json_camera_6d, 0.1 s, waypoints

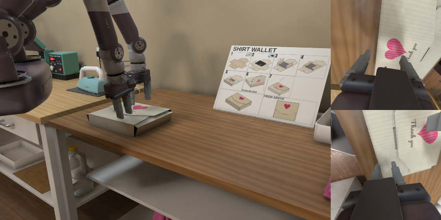R -148 10 1078, 13 89 43, 62 -41 67, 32. L -107 -45 1250, 3 96 28, -63 24 -74, 86. Base. Camera 397, -4 -95 -29
{"right": {"position": [-0.148, 0.010, 1.078], "rotation": [-0.775, -0.183, 0.605, 0.618, -0.415, 0.668], "gripper": 0.032}, "left": {"position": [-0.107, -0.045, 1.250], "rotation": [0.777, 0.153, -0.610, -0.628, 0.238, -0.741], "gripper": 0.086}, "base": [0.000, 0.000, 0.000]}

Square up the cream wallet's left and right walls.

{"right": {"position": [-0.099, 0.004, 1.076], "rotation": [-0.776, -0.183, 0.604, 0.616, -0.426, 0.662], "gripper": 0.022}, "left": {"position": [-0.153, -0.051, 1.268], "rotation": [0.775, 0.158, -0.612, -0.632, 0.226, -0.741], "gripper": 0.059}, "base": [0.000, 0.000, -0.001]}
